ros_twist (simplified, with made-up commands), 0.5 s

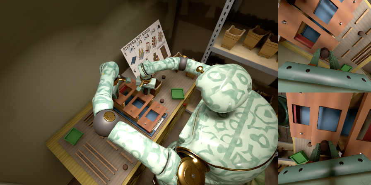R 463 -71 970, 0 0 -100, 92 38 0, 28. L 573 78 1020, 0 0 -100, -38 92 0, 28. Base. Camera 148 371 1739, 37 -44 -82, -79 -61 -3

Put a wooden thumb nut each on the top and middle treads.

right_twist: {linear: {x: -0.001, y: -0.001, z: -0.034}, angular: {x: 0.00, y: 0.00, z: 0.00}}
right_gripper: {position: 0.000}
left_twist: {linear: {x: 0.000, y: 0.000, z: -0.032}, angular: {x: -0.01, y: 0.01, z: 0.00}}
left_gripper: {position: 0.000}
cmd_vel: {linear: {x: 0.000, y: 0.000}, angular: {z: 0.000}}
